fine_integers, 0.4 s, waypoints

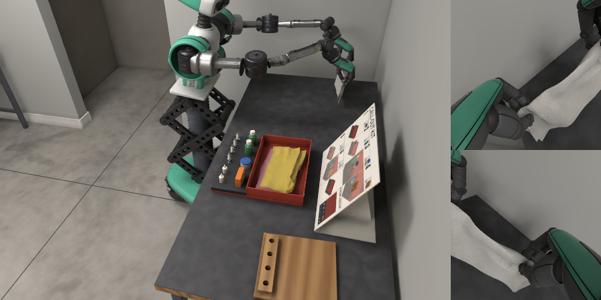R 717 34 133, 3 9 -100, 99 17 4, 0, tips 15 45 123, 22 56 126, 4 55 125, -13 50 122, -28 51 109. L 710 216 128, 3 -9 -100, -99 17 -4, 0, tips 16 -43 122, 22 -57 125, 5 -57 124, -12 -52 121, -28 -54 109. Base. Camera 635 -1583 975, -24 74 -63, 96 27 -5
71661,3444,13254,-20019,-23696,-1376,0,1525,4460,12262,2176,5602,12612,403,5528,12516,-1251,4951,12174,-2766,5066,10941,71025,21642,12756,19978,-23692,1400,0,1646,-4290,12210,2200,-5694,12514,454,-5650,12441,-1246,-5201,12118,-2791,-5387,10909,0,0,0

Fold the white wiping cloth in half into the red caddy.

71658,3443,13251,-20020,-23696,-1376,0,1815,6434,11346,2000,4041,11982,452,4823,12185,-1251,4944,12175,-2758,5062,10941,71047,21639,12763,19975,-23695,1401,0,1756,-6135,11336,2049,-4373,11992,440,-5145,12252,-1246,-5192,12119,-2799,-5379,10909,8,0,-1
